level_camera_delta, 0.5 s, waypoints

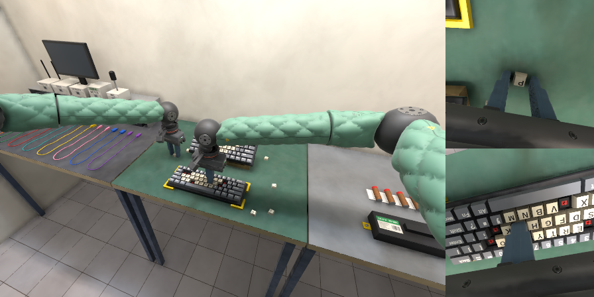R -46 535 516, 0 100 0, -95 0 32, 0. L -222 563 712, 0 100 0, -87 0 49, 28. Camera 578, 0 60 80, 100 0 0

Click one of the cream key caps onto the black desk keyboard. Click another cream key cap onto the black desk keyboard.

R500507500500500500500 L500502500500500500472
